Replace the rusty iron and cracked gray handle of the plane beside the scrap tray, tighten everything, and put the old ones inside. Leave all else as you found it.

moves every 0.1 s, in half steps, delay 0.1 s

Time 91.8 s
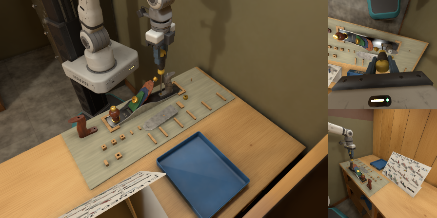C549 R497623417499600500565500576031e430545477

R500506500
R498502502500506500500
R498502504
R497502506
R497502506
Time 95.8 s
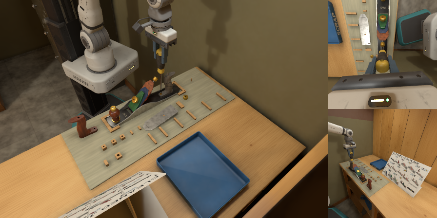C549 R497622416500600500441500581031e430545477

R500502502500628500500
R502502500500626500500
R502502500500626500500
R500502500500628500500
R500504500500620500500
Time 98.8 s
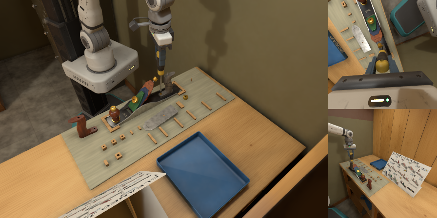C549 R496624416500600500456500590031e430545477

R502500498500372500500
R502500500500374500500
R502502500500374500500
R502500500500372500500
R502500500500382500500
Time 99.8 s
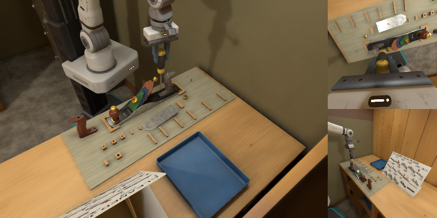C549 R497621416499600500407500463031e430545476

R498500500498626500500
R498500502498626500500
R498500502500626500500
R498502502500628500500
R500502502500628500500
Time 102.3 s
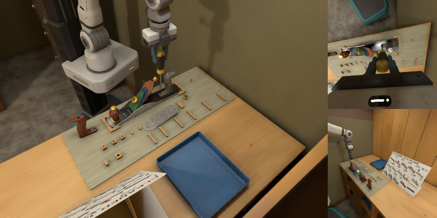C549 R496624418499600501585500553031e429545477

hold
hold
R502494496496508498500
R502490496496514498500
R503486492496512498500
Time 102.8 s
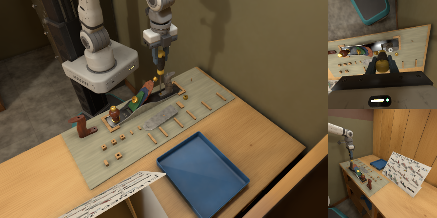C549 R496624417499600502585500553031e430545476

R505488491
R503492494
R502498498
hold
hold
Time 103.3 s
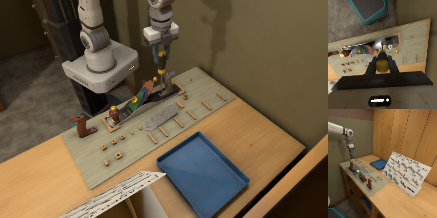C549 R497621416500600500587500549031e430545476

R498504502500506500500
R496508504500510500500
R496510504500508500500
R498508502
R498504502
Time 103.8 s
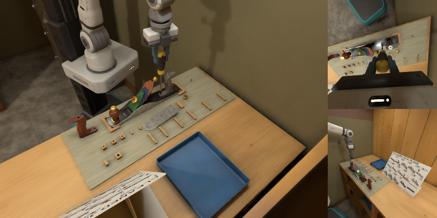C549 R497623417499600500589501545031e430545477

R498502504
R499502506
R499502506
R497502506
R497502506
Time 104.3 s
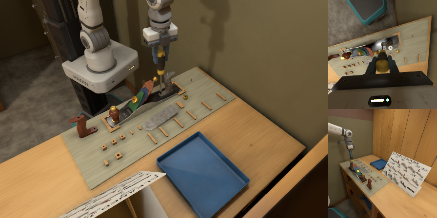C549 R497623417500600498589501545031e429545478

R495502509
hold
R500502500504492502500
R503504494504486502500
R503504494504488502500
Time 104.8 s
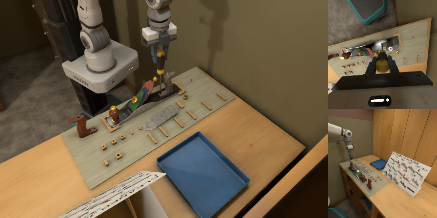C549 R496623418500600499588500548031e428545478

hold
hold
hold
R500500500500450500500
R498502498500400500500
R498502498500376500500
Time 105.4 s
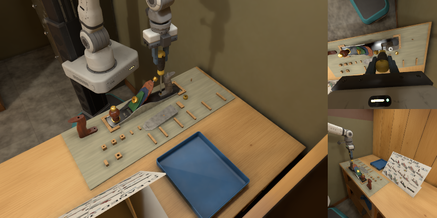C549 R497624417500600500580500560031e429545477

R498502498500374500500
R500502498500372502500
R500502498500372502500
R500502498500374500500
R500502498500374500500
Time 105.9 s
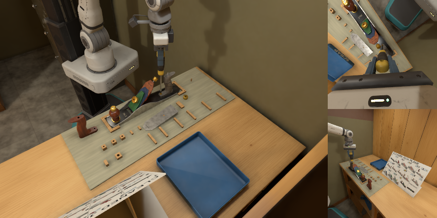C549 R496624417500600500481500598031e430545477

R502502498500372500500
R502502500498372502500
R502502500498372500500
R502502500500372500500
R502502498500374500500
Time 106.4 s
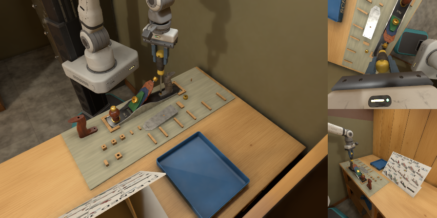C549 R497624416500600500403500526031e430545477

R502500500500382500500
R500492500498430500500
R500482500500490500500
R500482500500556500500
R500490500500600500500
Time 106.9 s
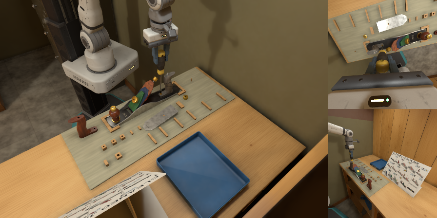C549 R497622416500600500411500455031e430545477

R498498500500622500500
R498500500500626500500
R498500502500628500500
R500500502500628500500
R500500502500626500500
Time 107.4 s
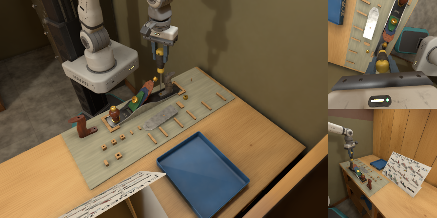C549 R497621416500600500414500551031e429545477

R498502502500626500500
R500502502500626500500
R500502500500628500500
R500502500500628500500
R500502500500628500500
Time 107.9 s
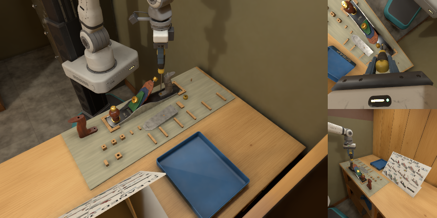C549 R497622417500600500509500600031e429545477

R500502500500626500500
R502504500500618500500
R500506500500578500500
R500506500
R498502502500506498500
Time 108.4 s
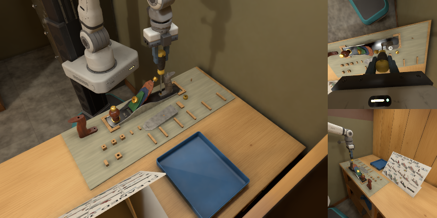C549 R497623417499600500588501547031e430545477

hold
R498502504
R499502506
R497502506
R497502506
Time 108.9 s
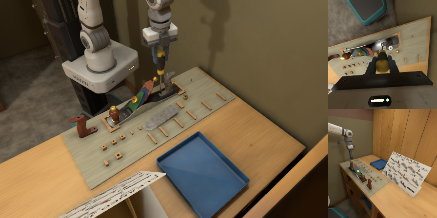C549 R496623417500600499590501544031e429545478

R497502506
R499502506502498502500
R500502500504492502500
R503502494504486502500
R503504494504488502500
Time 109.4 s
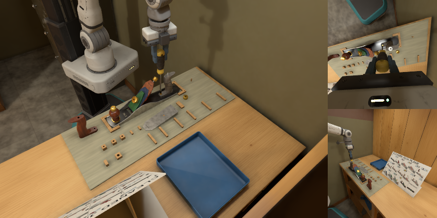C549 R496623418500600498589501547031e428545478

hold
hold
hold
R500498498500456500500
R498498498500412500500
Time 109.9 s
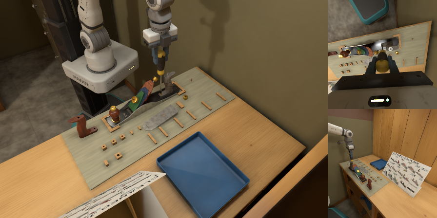C549 R497624417500600500586500551031e429545477

R498498498500390500500
R498498498500390500500
R500498498500390500500
R500500498500398500500
R500498500500440500500
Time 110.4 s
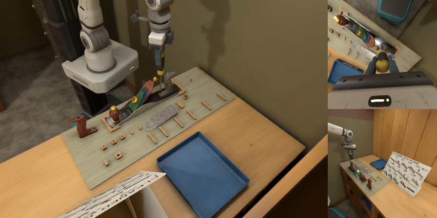C549 R496623417500600500516500599031e429545477

R500496500498486500500
R500496500498506500500
hold
hold
R504492496
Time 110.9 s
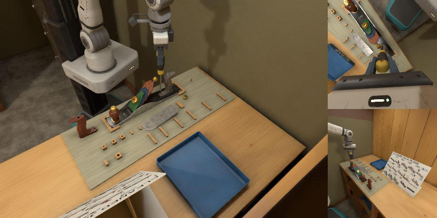C549 R496623417500600500492500600031e429545477

R509484487
R523482472498494500500
R538488460494480499500
R566494472484448498500
R586498494472416499500
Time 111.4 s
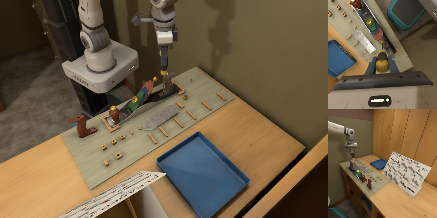C549 R501620412500600498487502599031e433546474

R602502521464400501500
R610508538460396506500
R611516550459398512500
R610522558459402518500
R604530559458404524500
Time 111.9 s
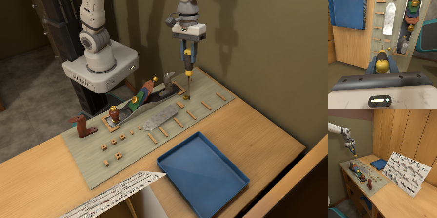C549 R525622416508596472419523554031e441548476

R596536557454406528500
R573544547457414530500
R549548534463428530500
R524544516476456518500
R509534507489482507500
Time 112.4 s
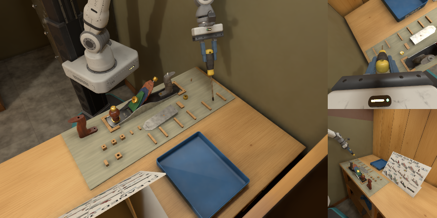C549 R546631428517584448403504476031e452551480

R500518502
hold
hold
hold
R494514517506500501508
R487530533513500505500
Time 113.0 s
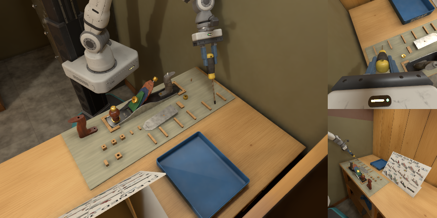C549 R548636429518582445405500468031e454552480

R483548550519498508500
R483556550521500508508
R482564548523500508500
R484570544523500508500
R487572537521500508500
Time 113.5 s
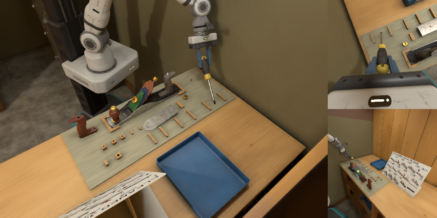C549 R544647439515589457405500468032e455552481

R491570531521500506500
R492564523519500506500
R493556515516500504500
R495542511512500503500
R497530506508500503500
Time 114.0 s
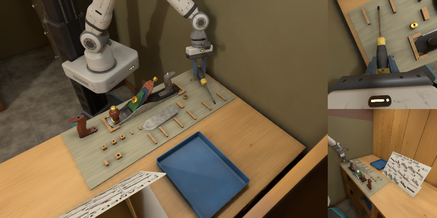C549 R541664446509595472405500467032e462555479

R498516502
hold
hold
hold
R500500500500500500510
hold
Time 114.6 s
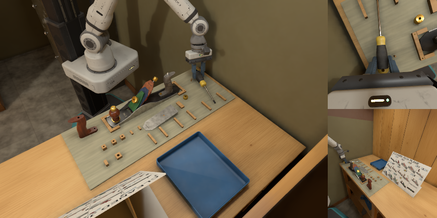C549 R541668447508596475406499467032e464557478

hold
hold
R498488502
R497466508
R489442507504514498500
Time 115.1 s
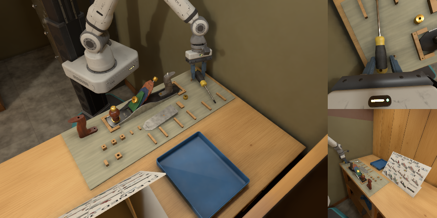C549 R541668447508596475406499467042e464556479

R474428498511538493500
R454426478517560490500
R434428456519574490500
R420434439520580494500
R411442430520580496500
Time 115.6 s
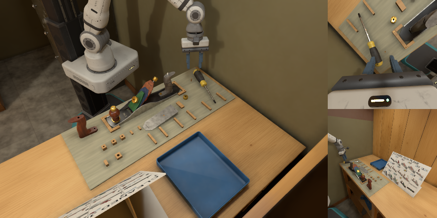C549 R532651444506598482400507504042e451550479

R409454426518578496500
R406466422518578498500
R415482432516572500500
R433500446512560503500
R455510468509540505500
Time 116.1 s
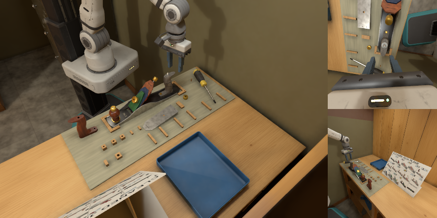C549 R510640426502600496426504567042e437547475

R481508486504520504500
R496502496
hold
hold
R500516500
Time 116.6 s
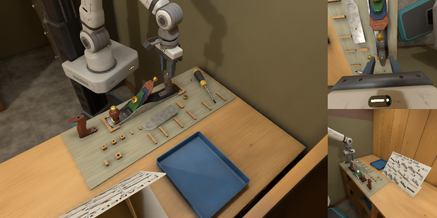C549 R504642422500600500440500580042e436547473

R500530500
R500540500
R500538500
R500534500
R500526500
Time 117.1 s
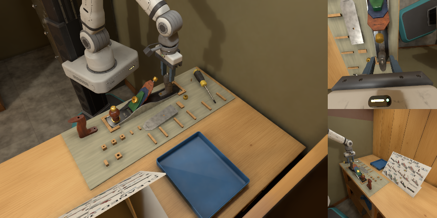C549 R504649422499600500440500580042e439548472

R500514500
hold
hold
R500500500500500500493
hold
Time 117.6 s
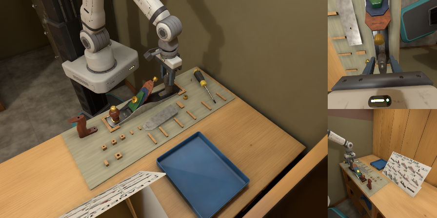C549 R504652422499600500440500580042e440548471

hold
R500498500500500500493
hold
R500500500500500500493
hold
